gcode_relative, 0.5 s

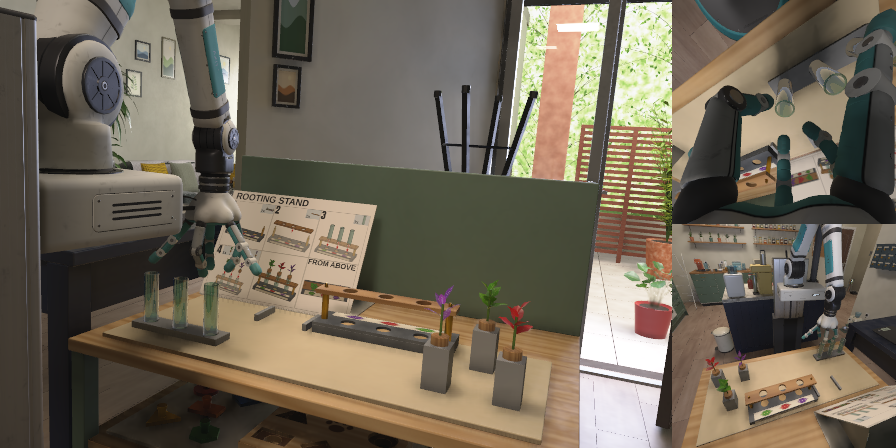R 440 100 1020, 0 -1 -100, 97 25 0, 50, tips 0 -33 146, 109 -35 133, 19 27 146, -20 26 146, -112 -36 130. Base. Camera -370 -660 1282, 85 51 -15, 52 -85 6

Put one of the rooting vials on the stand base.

G91 G1 X-0.2 Y0.6 Z-7.7 A0.0 B0.0 C0.0 S50.0
